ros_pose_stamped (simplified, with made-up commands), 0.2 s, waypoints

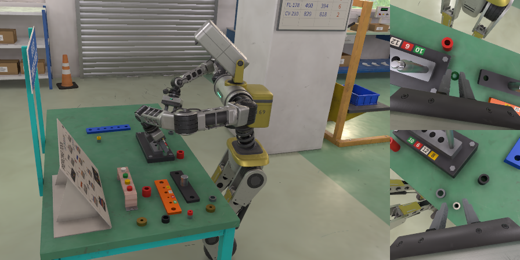R 317 -323 67, 26 43 -86, 87 -50 1, 36. L 368 86 84, -47 -15 -87, -30 96 0, 18. Base. Camera 505 1631 861, -16 -90 -40, -99 15 6
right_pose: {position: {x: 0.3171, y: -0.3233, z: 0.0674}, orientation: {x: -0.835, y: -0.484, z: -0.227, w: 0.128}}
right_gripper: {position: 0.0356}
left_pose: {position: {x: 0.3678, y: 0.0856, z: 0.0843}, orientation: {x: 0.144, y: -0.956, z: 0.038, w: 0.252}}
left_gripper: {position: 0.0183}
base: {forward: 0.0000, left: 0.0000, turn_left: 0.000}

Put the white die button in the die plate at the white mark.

right_pose: {position: {x: 0.3170, y: -0.3235, z: 0.0673}, orientation: {x: -0.835, y: -0.484, z: -0.228, w: 0.128}}
left_pose: {position: {x: 0.3740, y: 0.0617, z: 0.1373}, orientation: {x: 0.099, y: -0.961, z: 0.023, w: 0.257}}
left_gripper: {position: 0.0000}
